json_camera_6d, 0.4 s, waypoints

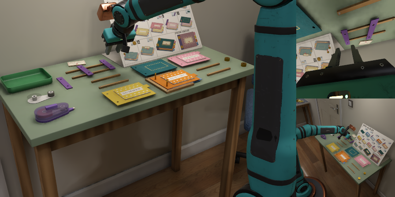R -135 -186 1344, -31 44 84, -86 24 -45, 34. Camera 1340, 0 -89 -46
{"arm": {"position": [-0.135, -0.186, 1.344], "rotation": [0.400, 0.864, -0.306, -0.862, 0.241, -0.446], "gripper": 0.034}}

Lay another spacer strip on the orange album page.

{"arm": {"position": [-0.148, -0.156, 1.375], "rotation": [0.397, 0.867, -0.302, -0.861, 0.239, -0.448], "gripper": 0.034}}
